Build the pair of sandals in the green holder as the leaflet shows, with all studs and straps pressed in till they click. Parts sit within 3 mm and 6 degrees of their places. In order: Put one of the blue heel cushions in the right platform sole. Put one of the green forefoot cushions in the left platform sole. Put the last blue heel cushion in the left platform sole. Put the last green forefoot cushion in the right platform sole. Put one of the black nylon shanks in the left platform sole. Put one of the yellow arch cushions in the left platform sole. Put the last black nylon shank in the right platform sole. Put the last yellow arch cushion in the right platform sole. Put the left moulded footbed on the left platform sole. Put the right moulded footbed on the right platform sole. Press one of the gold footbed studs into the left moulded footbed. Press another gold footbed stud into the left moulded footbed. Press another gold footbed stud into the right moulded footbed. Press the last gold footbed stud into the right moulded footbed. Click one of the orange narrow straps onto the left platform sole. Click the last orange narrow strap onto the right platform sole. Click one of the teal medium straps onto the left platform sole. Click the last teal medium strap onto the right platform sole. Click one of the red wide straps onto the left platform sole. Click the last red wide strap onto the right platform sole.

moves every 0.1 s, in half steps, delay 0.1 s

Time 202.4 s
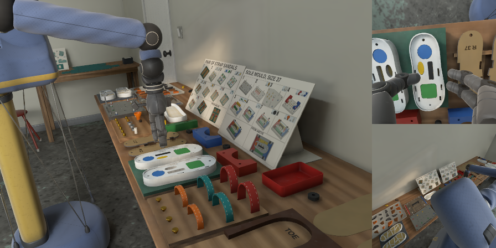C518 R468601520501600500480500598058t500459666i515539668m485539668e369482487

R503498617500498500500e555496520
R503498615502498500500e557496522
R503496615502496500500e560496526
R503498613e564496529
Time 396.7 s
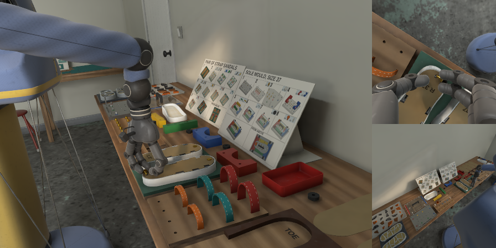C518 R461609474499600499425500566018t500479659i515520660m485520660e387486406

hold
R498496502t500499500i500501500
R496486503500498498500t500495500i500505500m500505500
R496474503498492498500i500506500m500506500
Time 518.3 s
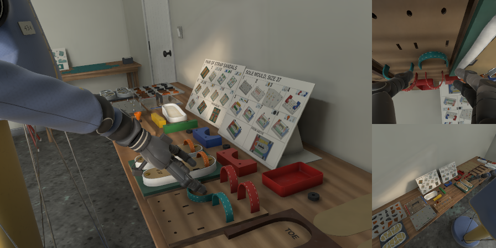C518 R495604452566571525474490596096t500440677i515558678m485558678e399492337

hold
hold
hold
hold
R500500502500498500500
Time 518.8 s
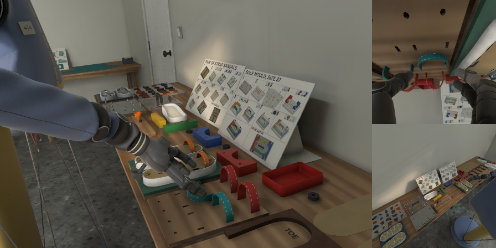C518 R495605452567569525475490596096t500440677i515558678m485558678e399494337

R502504500500494500500
R502508500498494500500
R502508500498494500500
R502508500500494500500
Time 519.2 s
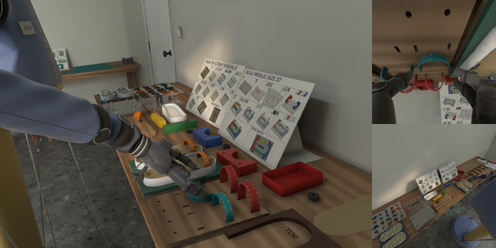C518 R496607452566570527472490595096t500440677i515558678m485558678e399494337

R500508500
R498508500
R498508502
R498508502
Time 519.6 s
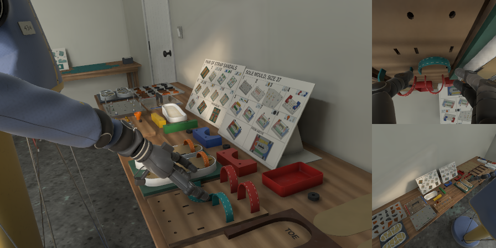C518 R496609452566570529470490595096t500440677i515558678m485558678e399494337

R498510502
R498508502
R498506502
R498506500
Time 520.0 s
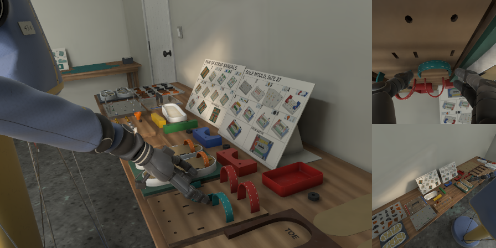C518 R496612452566570529470490595096t500440677i515558678m485558678e400495338

R496504501
R496504503
R498504502
R498504502
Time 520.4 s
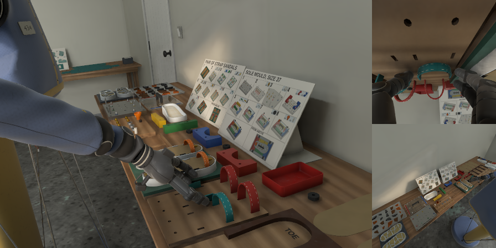C518 R496613452566570529470490595096t500440677i515558678m485558678e401496338

R498504500
R498496500
hold
hold
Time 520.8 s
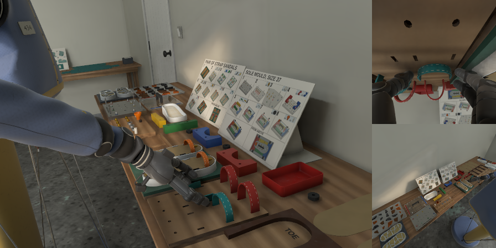C518 R496613452566570528470490595096t500440677i515558678m485558678e401496338

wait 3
Rt500504500i500495500m500495500
hold
Ri500495500m500495500
Rt500503500i500495500m500495500
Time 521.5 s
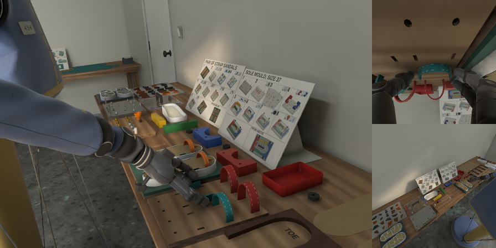C518 R496613452566570529470490595090t500443677i515555678m485555678e401496338

Ri500495500m500495500
Rt500502500i500495500m500495500
Rt500504500i500495500m500495500
Rt500504500i500495500m500495500
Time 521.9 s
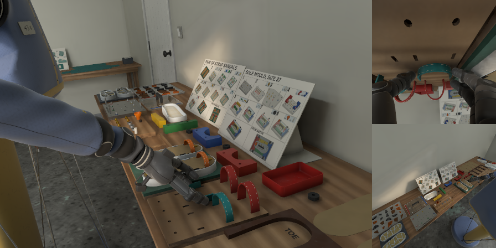C518 R496613452566570529470490595082t500445677i515550678m485550678e401496338

Rt500504500i500495500m500495500
Rt500499500i500499500m500495500
Rt500499500m500495500
Rm500495500
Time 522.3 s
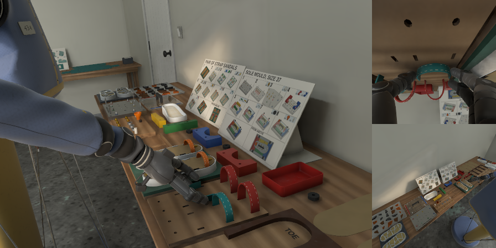C518 R496613452566570529470490595076t500447677i515547678m485544678e401496338

Rm500495500
Rm500495500
Rm500495500
Rm500495500
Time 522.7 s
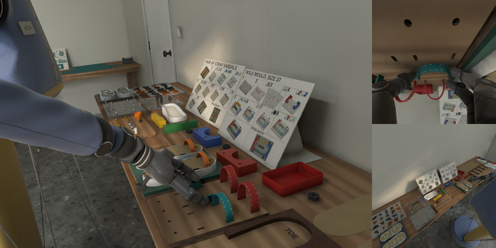C518 R496613452566570529470490595073t500447677i515547678m485538678e401496338

Rm500495500
Rm500495500
Rm500495500
Rm500495500
